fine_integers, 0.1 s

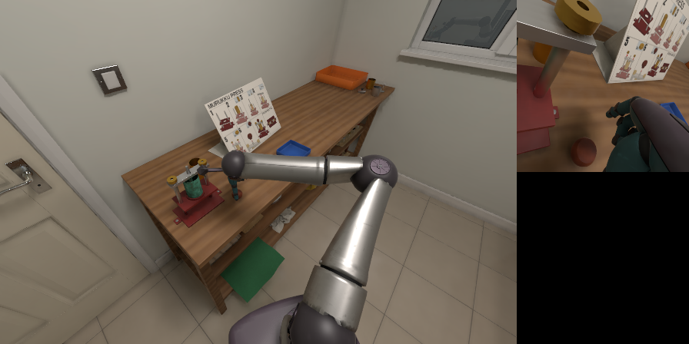R 566 75 70, 0 -2 -100, 98 -18 0, 72, tips 15 -12 123, 15 106 123, 6 44 75, -10 40 66, -22 39 59. Base. Camera 22 132 649, 70 -19 -68, -26 -97 0
56563,7529,6966,24041,20054,-173,7163,1510,-1180,12293,1516,10611,12344,582,4353,7546,-981,4028,6578,-2156,3939,5913,0,0,0

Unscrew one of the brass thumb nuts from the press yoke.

56567,7532,6962,24041,20054,-174,7151,1517,-1195,12286,1529,10570,12325,592,4358,7420,-983,4034,6567,-2137,3939,5915,-4,24,1
